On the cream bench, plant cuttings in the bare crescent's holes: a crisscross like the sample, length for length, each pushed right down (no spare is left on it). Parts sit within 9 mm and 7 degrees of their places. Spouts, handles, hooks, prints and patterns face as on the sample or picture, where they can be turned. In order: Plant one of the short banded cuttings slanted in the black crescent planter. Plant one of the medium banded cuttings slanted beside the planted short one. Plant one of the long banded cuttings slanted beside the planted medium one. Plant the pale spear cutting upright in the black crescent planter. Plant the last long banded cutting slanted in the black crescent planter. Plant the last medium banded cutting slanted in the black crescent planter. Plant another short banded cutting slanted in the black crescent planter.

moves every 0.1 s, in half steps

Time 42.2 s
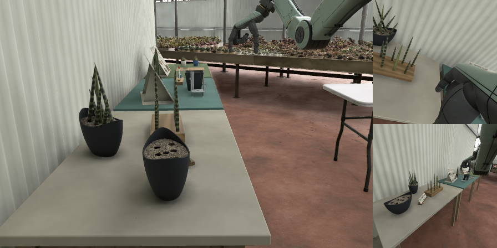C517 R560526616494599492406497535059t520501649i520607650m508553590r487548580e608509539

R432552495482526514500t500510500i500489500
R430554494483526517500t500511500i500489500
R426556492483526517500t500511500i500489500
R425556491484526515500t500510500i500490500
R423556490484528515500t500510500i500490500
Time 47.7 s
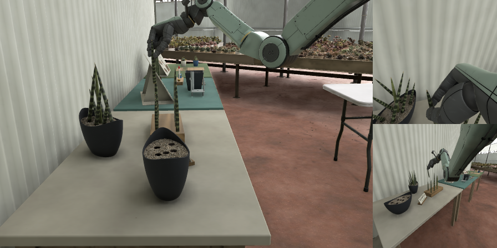C517 R469523556461583461419489558000t519543648i522565650m508554576r486552567e572520510

R493494393503482499500
R498496391501482498500
R502496393500484500500
R504498392500486500500
R509502392498486499500
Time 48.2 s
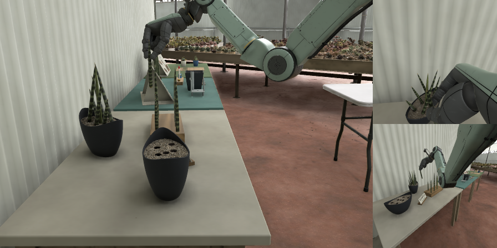C517 R469521523468585458411488544000t519543648i522565650m508554576r486552567e572528497

R511504392498488499500
R511504392500488500500
R511504392501488498500
R511504392499488497500
R513506391499488497500
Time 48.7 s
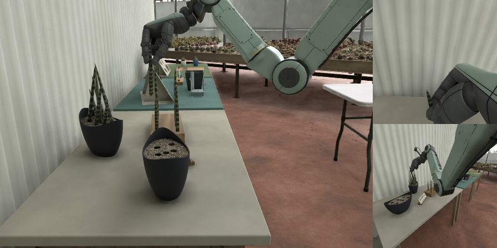C517 R472522495473585456407489535000t519543648i522565650m508554576r486552567e575535484

R512508393501488498500
R512510393503488499500
R512512393503488499500
R512514393504488497500
R512516393505488498500
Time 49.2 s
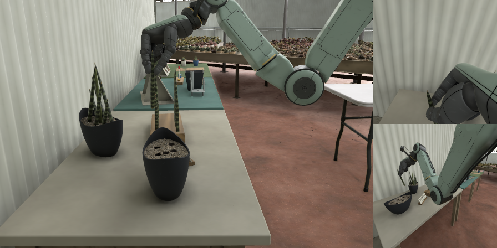C517 R477526462480588456403489523000t519543648i522565650m508554576r486552567e579540471

R512520393506488496500
R514524394508488497500t502512496
R515528397511488496500
R514536399511488496500
R514542405511488496500
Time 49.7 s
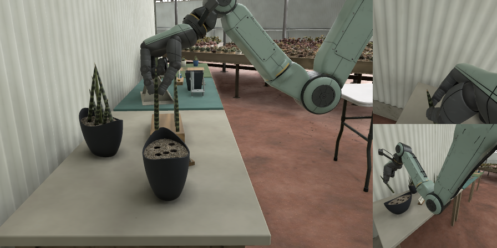C517 R481535434487592463401491511000t520543648i522565650m508554576r486552567e583543458

R510554427508490497500
R507560452505494498500
R503550479503496499500
R500534500
R499516506500500500500
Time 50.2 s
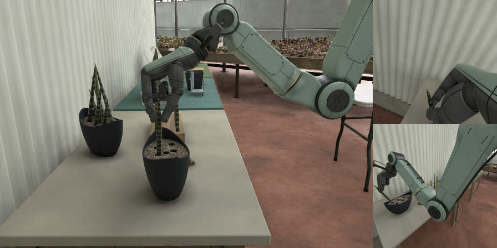C517 R482547425491594466401492506000t520543648i522565650m508554576r486552567e589545455

hold
hold
hold
R498510504
R497522505498500499500
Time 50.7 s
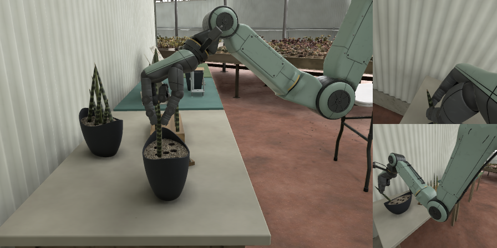C517 R482549426491594466400493507000t520543648i522565650m508554576r486552567e590545455

R498524508
R498522508
R498522508
R498520508
R499524511
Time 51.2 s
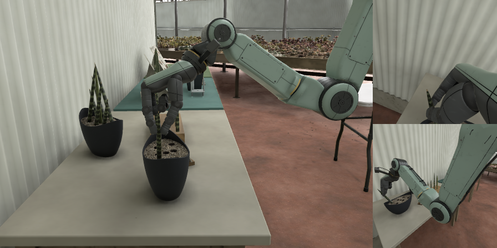C517 R482555428491593466400493506000t520543648i522565650m508554576r486552567e592546456

R499530513
R500536515
R497536516
R498536514
R500532513
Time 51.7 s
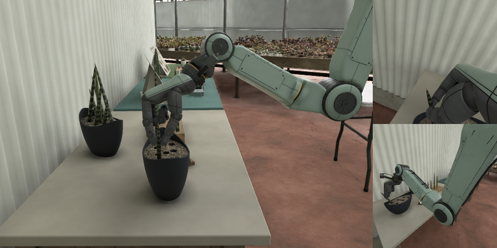C517 R481564431491593466400493506000t520543648i522565650m508554576r486552567e595547457

R500526513
R499522511
hold
hold
hold
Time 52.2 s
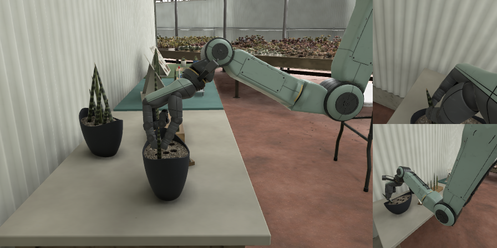C517 R481566433490593465401492507000t521543648i522565650m508554576r486552567e597547458

R499510502t500508498i501491497
R500508500t500503499i500497499
R500504500t500499500i500501500
R500502500
Ri500501500
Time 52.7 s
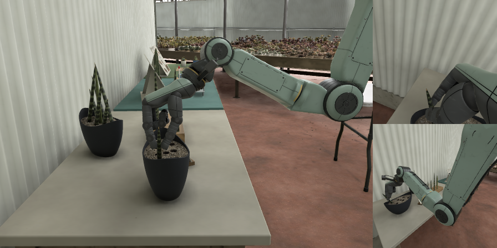C517 R481566433491593466400493507000t521541648i522567650m508554576r486552567e596548457

Rt500499500i500501500
Rt500497500i500503500
Rt500493500i499509500m500499503r500498503
Rt499489500i498515499m500497505r500497507
Rt499492500i498511499m500499508r500497508
Rt499497500i499505500r500498507
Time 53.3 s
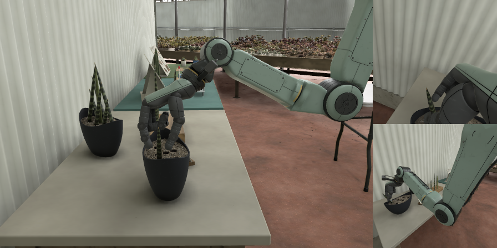C517 R481566433491594466400493507014t520532648i521579650m508552580r486549572e597548457

Rm500500504r500499505
R500492504m500500503r500500504
R501482512m500500503
R506470525499502502500m500500503
R510458540497504501500
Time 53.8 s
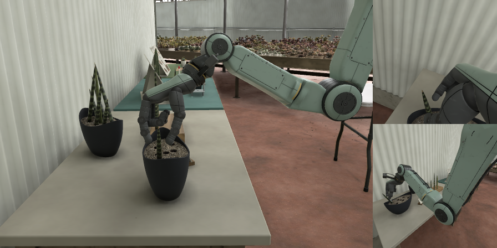C517 R481562435490593466401492507016t520531648i520581650m508552587r486548580e596547458

R514454560495508502500m500501502
R521460578493514506500
R528470591490522507500
R530480596489526510500
R532486597489528510500
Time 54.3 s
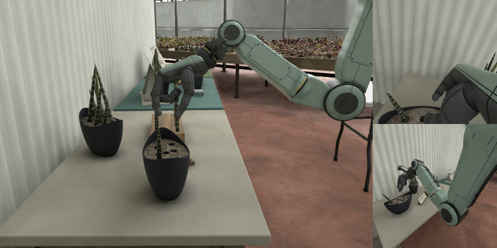C517 R487552457478589461404487524016t520531648i520581650m508552589r486548580e603549462

R535490596487528509500
R534494598487528509500
R537498597487528509500
R537500597487530509500
R537502595488530507500
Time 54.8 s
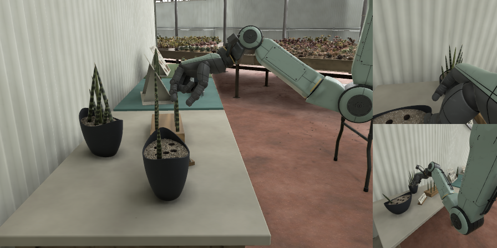C517 R495550482461582458414484548016t520531648i520581650m508552589r486548580e615551463

R537504595488528507500
R535508596488528507500
R532512597488530507500
R528516595486530507500
R526520596486530507500
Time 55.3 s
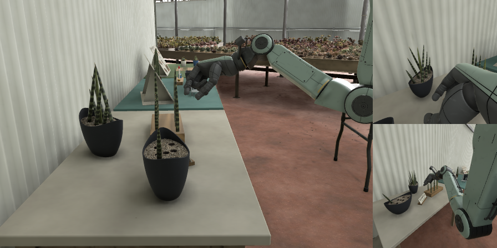C517 R505552511442572461434487574016t520531648i520581650m508552589r486548580e620551462

R521522596488532507500
R519524597488532507500
R515528595486530507500
R510532593486530507500
R500536586488530507500
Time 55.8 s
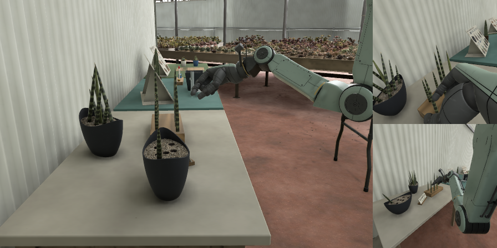C517 R509557536429563469456494589016t520531648i520581650m508552589r486548580e618551465

R485538570490526507500
R471542548492520503500
R467536524495512502500
R469526505499506502500
R478514496
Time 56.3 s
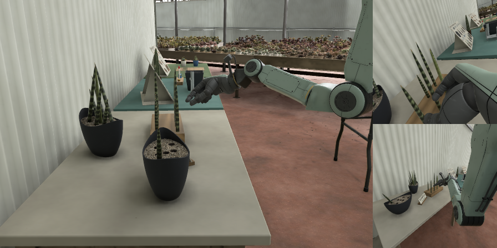C517 R503567550421557477472500596016t520531648i520581650m508552589r486548580e614550470

hold
hold
hold
R490506498
R480512495i500499500
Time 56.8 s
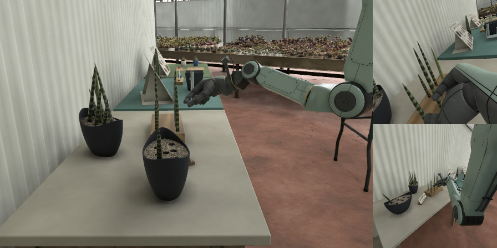C517 R500569550421557478473500596016t520531648i520581650m508552589r486548580e613550470

R473516492t500504500i500495500
R471518491
R471518491501500498500i501495500
R474516494t500503500i501495500
R478514494t500503500i501495500
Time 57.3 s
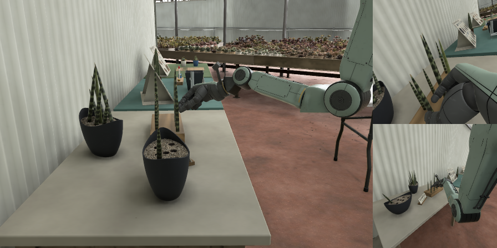C517 R493573548421558478473500596009t520535648i521575650m508552589r486548580e610549472

R483512494i500495500
R490506498t499503500i500495500
Rt499503500i500495500
Rt500504500i501495500
Rt500504500i500495500
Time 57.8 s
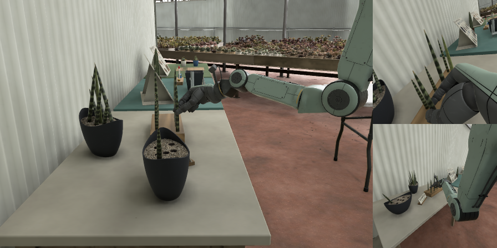C517 R490575547421558478473500596002t519539648i522568650m508552589r486548580e609549472

Rt500502500i500497499
Rt501505498i501493497m500500498r500500498
Rt501510497i502490496m500499496r500500496
Rt501511496i502490496
R500496500t501511497i502490497m500500496r500500496
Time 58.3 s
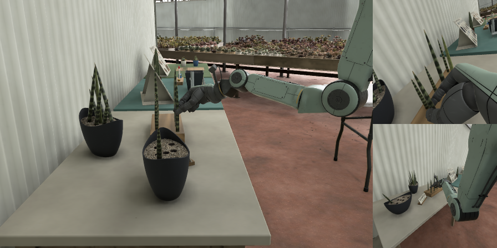C517 R490575547421558478473500596000t519541648i522565650m508552586r486548576e609549472

R500484500t501511497i501489496m500500496r500500497
R500470500m500500496r500500497
R500456500i502489496m500500496r500501497
R499448497m500500496r500501497
R500442491500498500500m500500496r500501497
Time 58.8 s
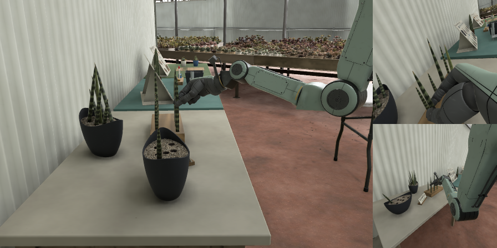C517 R490566547421558478473500596000t519541648i522565650m508552580r486549571e608549472

R498438481501494498500
R496436461504486495500t502511497m500501498r500501498
R495436440507480494500
R494442422509476495500
R492448413509474495500m500501499r500501499
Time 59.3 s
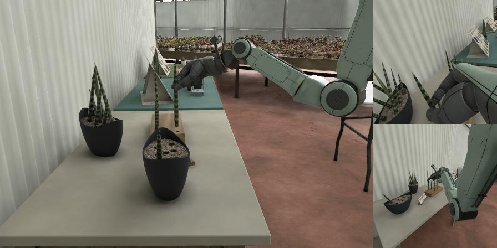C517 R490549533427562471460496592000t519542648i522565650m508553577r486551568e608549472

R492456408507474494500
R491464405507474494500
R490468403509476495500
R489470400509476495500
R489472400509476495500
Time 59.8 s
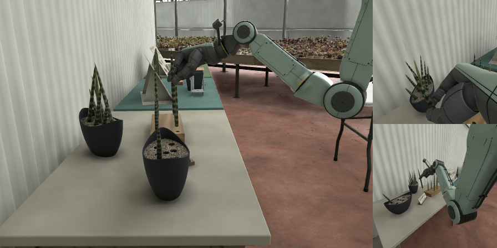C517 R488539507438568462441491580000t519542648i522565650m508554576r486551568e607549468

R489474400509476495500
R489478400509476495500
R489478400507476494500
R489480400507476494500
R489484400509476495500
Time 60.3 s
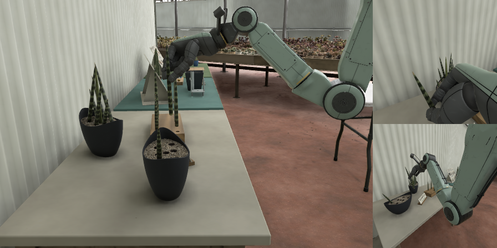C517 R486533478451575456424488564000t519542648i522565650m508554576r486551568e604549465

R488488399508474497500
R488492399508474497500
R487500401509472495500
R484510402511470496500
R483524408510470498500
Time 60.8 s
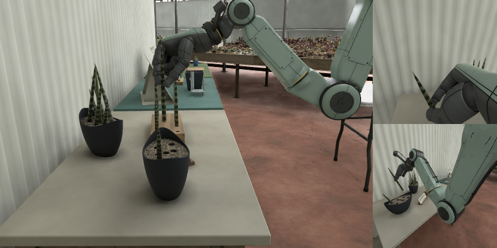C517 R483532450465581453410486542000t519542648i522565650m508554576r486551568e597548461

R484538420507470499500
R487548443505474498500
R490552469504482500500
R495544491
R497532505500498500500
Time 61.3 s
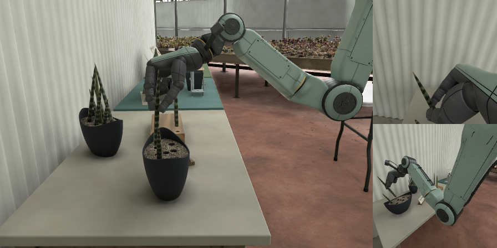C517 R481544437476584452404485522000t519542648i522565650m508554576r486551568e598548459

R499516506
hold
hold
hold
R500508504499502497500t503511497
R499518506498502495500
